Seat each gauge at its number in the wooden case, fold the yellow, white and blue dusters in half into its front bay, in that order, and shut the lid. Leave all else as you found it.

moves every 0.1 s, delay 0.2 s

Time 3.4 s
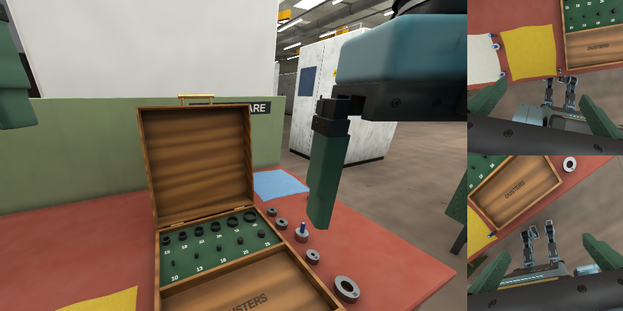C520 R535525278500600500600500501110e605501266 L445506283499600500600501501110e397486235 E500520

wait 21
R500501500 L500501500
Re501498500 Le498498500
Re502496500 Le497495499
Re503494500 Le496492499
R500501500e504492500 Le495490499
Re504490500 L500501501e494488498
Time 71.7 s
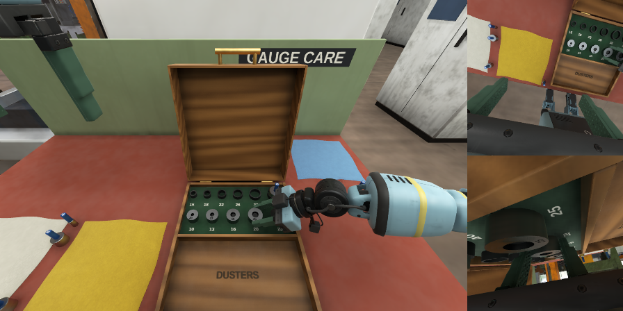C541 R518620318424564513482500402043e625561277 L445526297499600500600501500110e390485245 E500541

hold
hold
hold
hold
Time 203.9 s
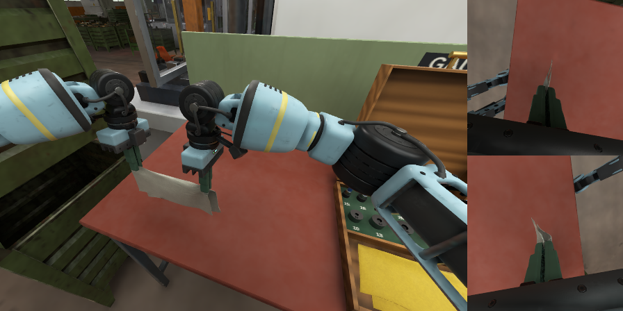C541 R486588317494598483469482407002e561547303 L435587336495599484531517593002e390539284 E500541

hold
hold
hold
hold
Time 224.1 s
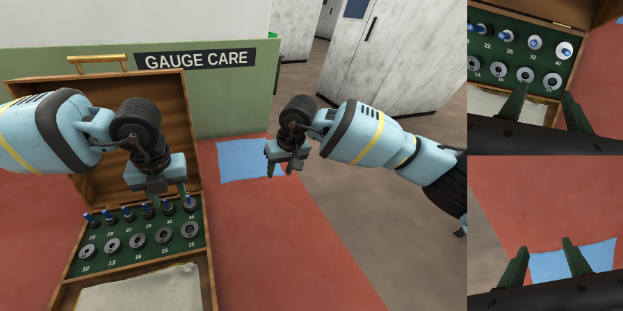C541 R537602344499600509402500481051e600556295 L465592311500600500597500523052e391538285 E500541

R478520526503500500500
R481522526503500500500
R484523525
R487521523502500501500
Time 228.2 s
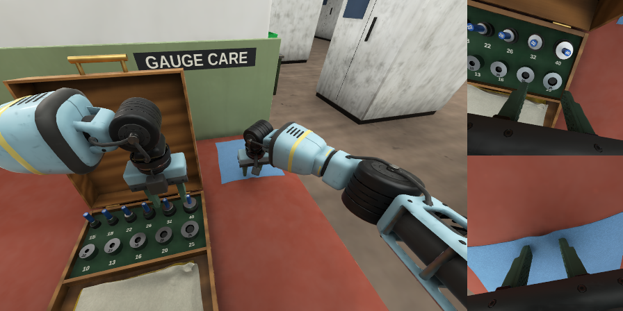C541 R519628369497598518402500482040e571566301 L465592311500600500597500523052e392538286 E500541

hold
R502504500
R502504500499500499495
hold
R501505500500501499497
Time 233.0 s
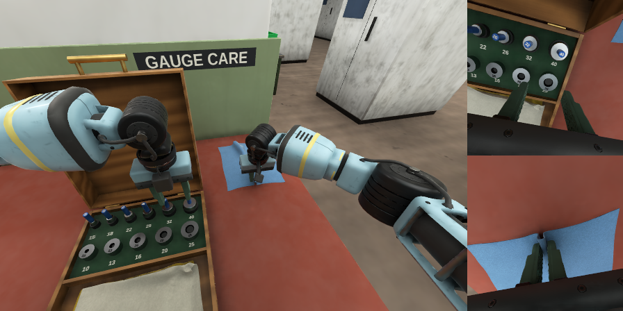C541 R522627357499599516401501483010e583567299 L467592313500600500597500522052e395538288 E500541

R504500473497500500500 L505501503
R503500474 L505501503
R503500474498501500500 L505501503
R503500473498501500500 L505501503500501500500
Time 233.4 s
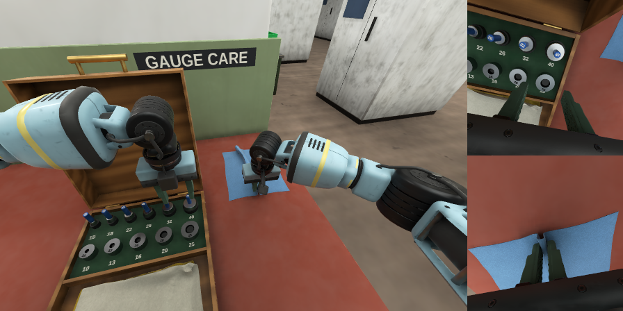C541 R524626345499599513401501484010e591568296 L470592314499600500597501522052e397538289 E500541

R504500473498500500500 L505501503
R504500473498500500500 L506501503
R504500473498500499500 L506501503
R504500474498500499500 L506502504
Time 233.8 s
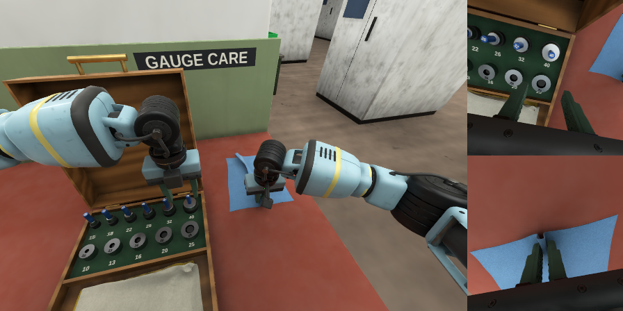C541 R526626333499599511401501484010e597570294 L472593316499600500598501522052e399538291 E500541

R503500475498500500500 L511504507500501499500
R503500476498500500500 L517506509
R503500477498500500500 L521507511500501500500
R503500478498500500500 L522507512
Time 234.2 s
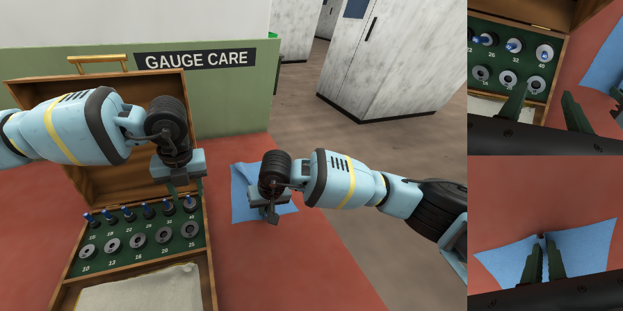C541 R527626322500600508401501485010e601571292 L476594318500600500598500521052e404539293 E500541

R503500478498500500500 L522508512500501500500
R503500478498500500500 L522508512
R503501477498500499500e506499497 L523508512501501500500
R503500477498500499500 L523508511
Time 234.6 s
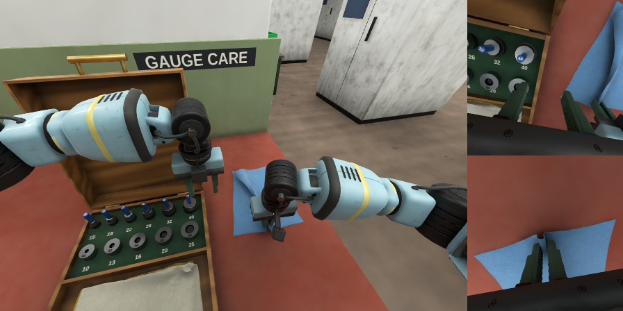C541 R529626312500600506401501484010e604572290 L486597323500600499598500519052e414541298 E500541

R503500478 L522508511500501500500
R503500478498500500500 L522508512500501500500
R503500478 L523508512501501500500
R503500478498500500500 L523508512501501500500
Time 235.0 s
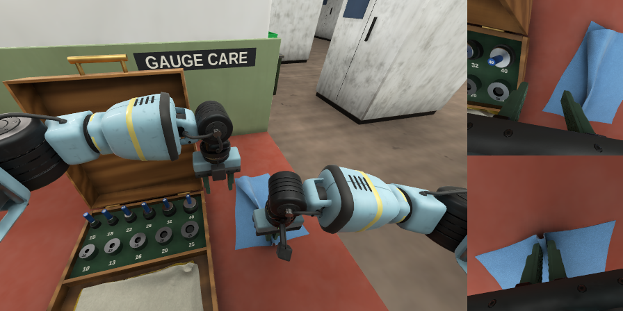C541 R530626302501600504401501484010e607572288 L496601328500600499598500518052e425543301 E500541

R503500477 L522508512500501500500
R503500477498500500500 L522508512500501500500
R503500479 L521507511
R503500481498500500500 L519506509501501500500
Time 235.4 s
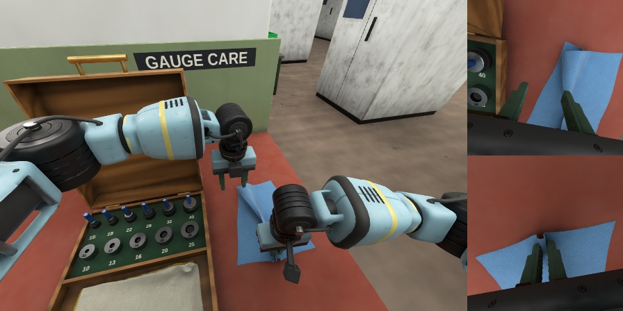C541 R531626294501600502401501485010e608574287 L504604333500600500599500517052e434545302 E500541

R502500486 L514505507
R501501491 L508503505
L504501503
R500500498 L502501501
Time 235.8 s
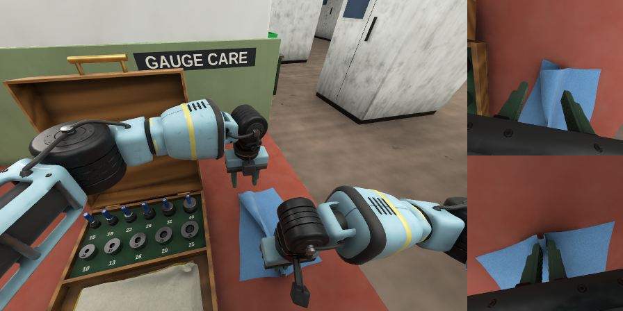C541 R533626285501600500401501485010e610575285 L513607337499600500599501516052e445547302 E500541

hold
hold
hold
L499502498499503500495
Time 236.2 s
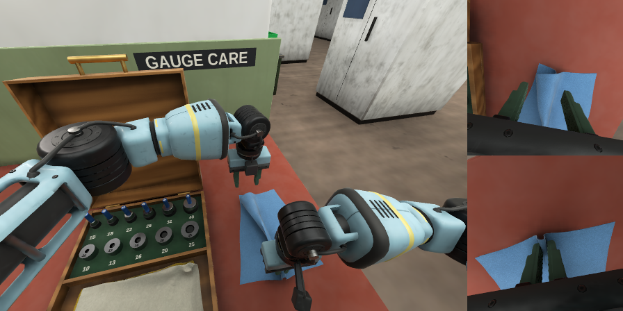C541 R533626284501600499401501485010e610575285 L514607338500600500599500516052e445547302 E500541

L498504496498505500484
L497506493497508500500
L497508491496510500490
L497510489495511500500
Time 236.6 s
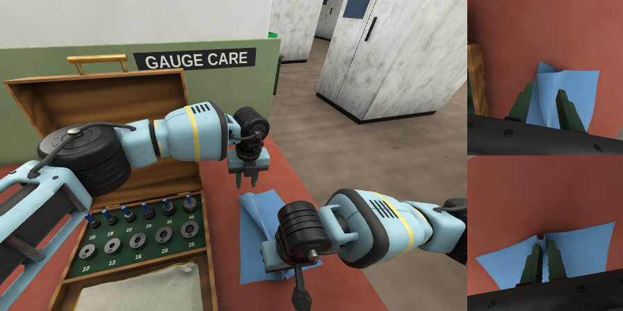C541 R533626285501600499401501485010e610575285 L513608336499600498600501508036e444548302 E500541

L496510489495511500489
L496509490496511500500
L496509491496511500493
L497510490496511500500
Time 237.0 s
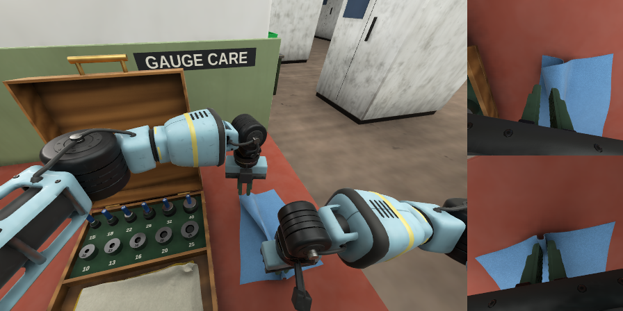C541 R533626285501600499401501485010e610575285 L511613332499600491600501491014e443551302 E500541

L497511490496510500495
L498513490496509501500
L498516489497508501500
L499518489498506500500
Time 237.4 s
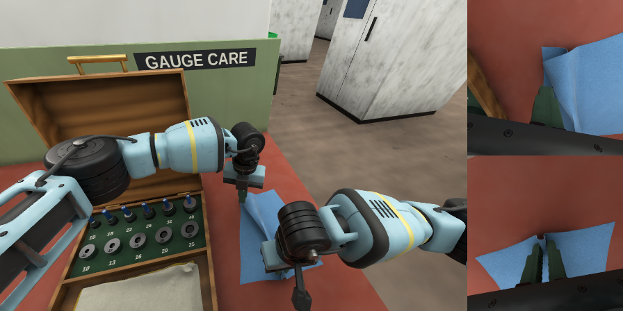C541 R533626285501600499401501485010e610575285 L510617327496599485597500476000e443555302 E500541

L499518490499504500500e500506500
L500514493500503500500
L501509495500502500500
hold
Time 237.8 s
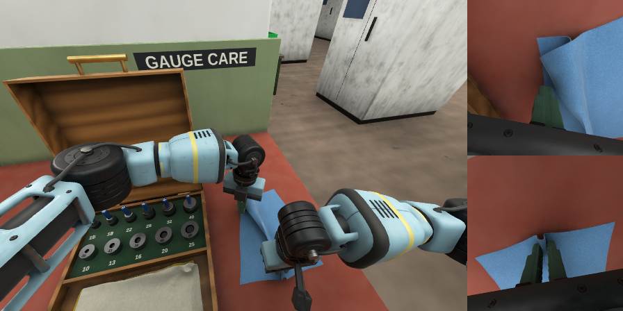C541 R533626284501600499401501485010e610575285 L510625323495599484595500469000e443557301 E500541

L500502499
hold
hold
hold
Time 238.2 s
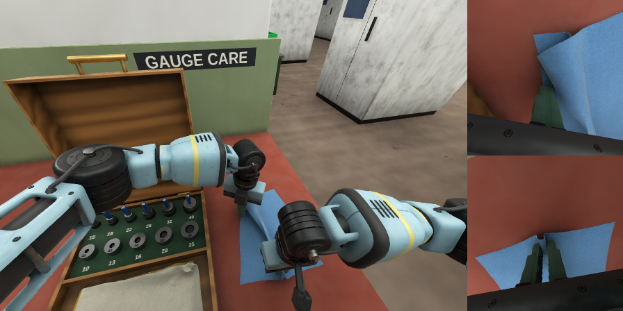C541 R533626284501600499401501485010e610575285 L510626323495599484595500468000e443558301 E500541

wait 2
L501502500
L502504499
L502506498
L502505499
L501504499
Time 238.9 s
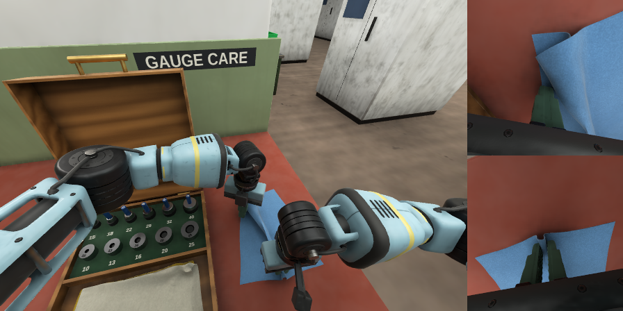C541 R533626284501600499401501485010e610575285 L510627322495599484595500468000e443559301 E500541

hold
L501504499499501500500
hold
hold
L500504499500500500500
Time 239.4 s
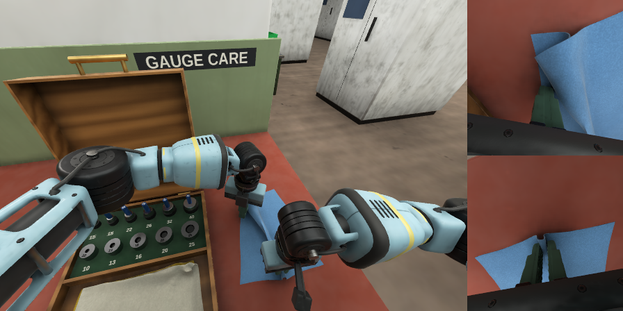C541 R533626284501600499401501485010e610575285 L511627322494598484595500468000e444559301 E500541

L499504498500498500500
L496503497500496500500
L492502494499494500500
L489501492499493500500
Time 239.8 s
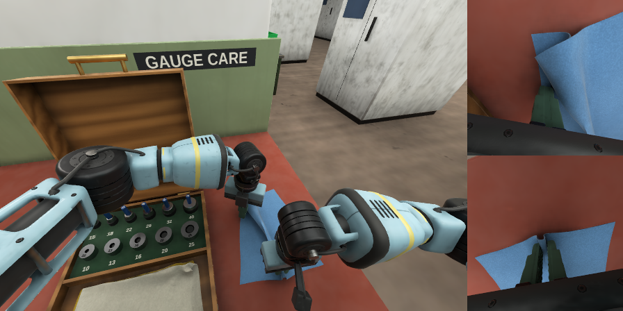C541 R533626284501600499401501485010e610575285 L510627322495599484596500471000e443559301 E500541

L488501491499492500500
L488501492499491501500
L489501492499491501500
L490501491500491500500
